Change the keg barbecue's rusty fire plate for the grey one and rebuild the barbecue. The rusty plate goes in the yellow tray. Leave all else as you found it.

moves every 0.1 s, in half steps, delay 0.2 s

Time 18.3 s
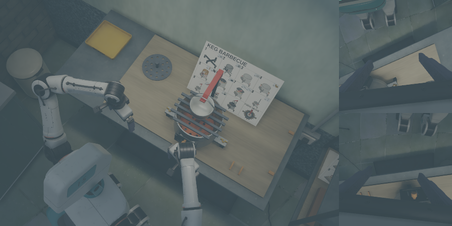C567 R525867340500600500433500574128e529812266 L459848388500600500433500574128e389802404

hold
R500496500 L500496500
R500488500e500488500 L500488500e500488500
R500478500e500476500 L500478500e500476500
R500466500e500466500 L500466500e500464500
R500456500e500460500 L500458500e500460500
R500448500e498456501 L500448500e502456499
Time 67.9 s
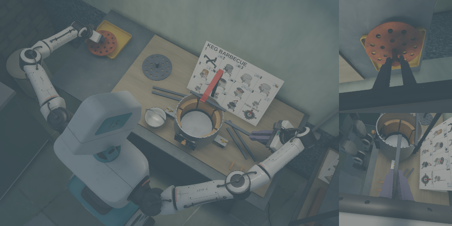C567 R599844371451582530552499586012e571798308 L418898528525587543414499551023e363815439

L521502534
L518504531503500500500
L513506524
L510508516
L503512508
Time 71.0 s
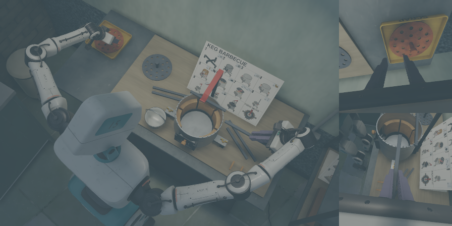C567 R600844371451582530552499586012e571798308 L437893522525586544414499551044e369812443

L583486439e538484514
L583488439e547488516
L586490439e552484516
L586492439e556482514
L586492442e565486513
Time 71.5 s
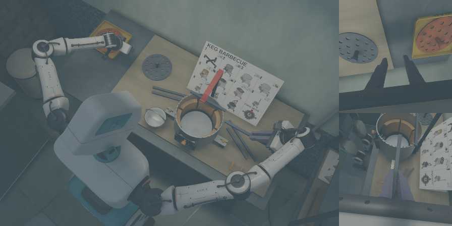C567 R600844371451582530552499586012e571798308 L460889506525586544414499551044e378808446

L588496443e569490511
L587502448e576496510
L575520467e571502506
L560538488
L537540503
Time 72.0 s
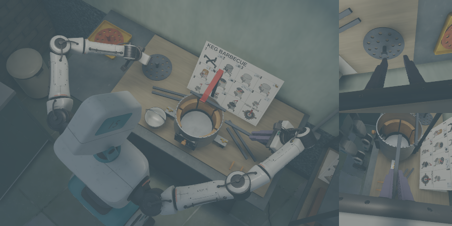C567 R600844371452582530552499586012e571798308 L484888490525587543414499551044e397805450

L516528509500502497500
L505512507
hold
hold
hold
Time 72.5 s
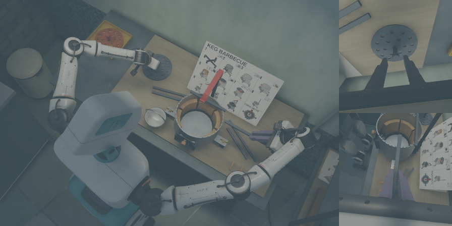C567 R600844371451582530552499586012e571798309 L493896490526587543414500552044e407809451

hold
hold
L499500502
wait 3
L503510505
L507524511
L511538518
L515546523500498500500
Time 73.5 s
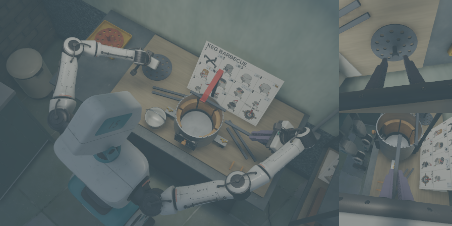C567 R600844371451582530552499586012e571798309 L493896490526586543414500552044e407809451

L514540520
L510526513500500500500
L505512507e514502499
hold
hold
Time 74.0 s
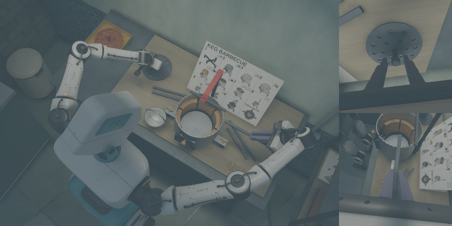C567 R600844371451582530552499586012e571798308 L496906496525587543414500551044e413816451

L497500500500500500460
L497500500500500500460
L499500502500500500460
L500500500500500500460
L500500500500500500476
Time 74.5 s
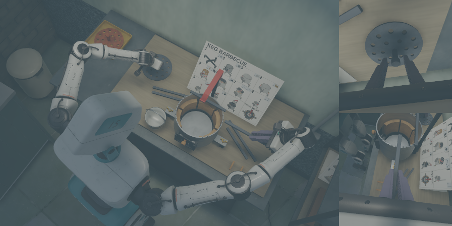C567 R600844371451582530552499586012e571798308 L496907496525587543414500551042e414815451

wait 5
L500486500
L503470497
L512438486501504498500
L519412472503510497500
L525396453501514498500e487450497
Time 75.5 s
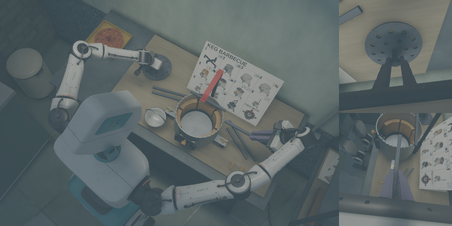C567 R600844371451582530552500586012e571798308 L496906496524587542414499551023e413814451

L528398442503518500500e490446494
L533400439504520498500e494450492
L532402441501520498500e497456492
L532400438501520498500e501456490
L532402435501520498500e502456488
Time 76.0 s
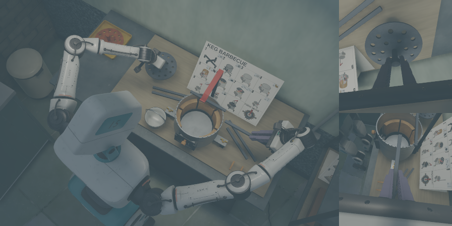C567 R600844371451582530552500586012e571798308 L502885485530587540421499561023e410802449

L534408432503520497500e508462488
L538414427503522497500e513460485
L540424419503526500500
L543432413503526500500
L546446405503528497500
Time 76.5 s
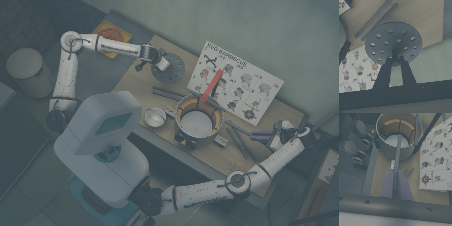C567 R600844371451582530552500586012e571798308 L511861468537586535433499575023e412791446

L547456401503530497500e536476483
L547466398503530500500e540478481
L547470398503530500500e547482479
L548480397501530498500e547488479
L548486397503530497500e549492479
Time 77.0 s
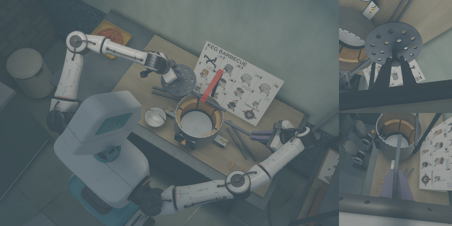C567 R600844371451582530552500586012e571798308 L523847443545586525455497589023e421785442

L547496395503532497500e554498477
L546502397501532498500e555502476
L542506404501528498500e555504473
L539504415503526497500e549504473
L526500438501518498500e535502480
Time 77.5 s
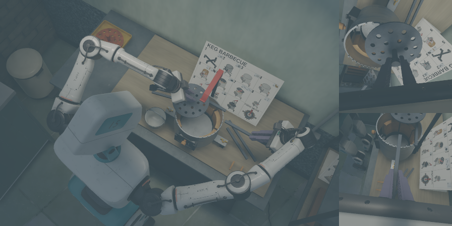C567 R600844371451582530552499586012e571798308 L537845415551585513483495598023e435784436

L515498460501512498500e522502487
L506496484e508500494
Le501500498
hold
hold
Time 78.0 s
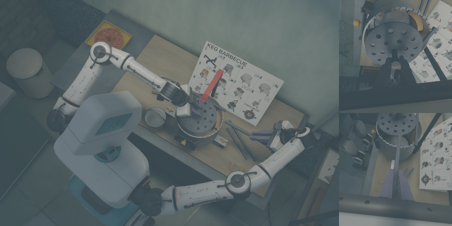C567 R600844371451582530552499586012e571798308 L545847398552585505501494600023e444785431

L497506497
L497518497500500500500
L498534499
L499540502499500502500e507516504
L500540506495500503500e510520503
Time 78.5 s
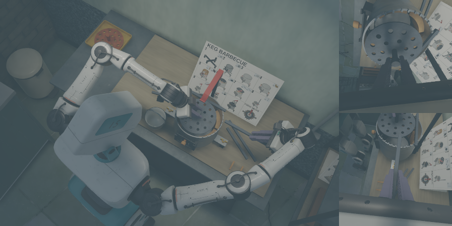C567 R600844371451582530552499586012e571798308 L545851398552585505501494600023e445786432

L505532510495500503500e506520505
L507526514495500503500e506522505
L507522516496500502500e505522507
L507516514497500500500e503516505
L503514508e503510503
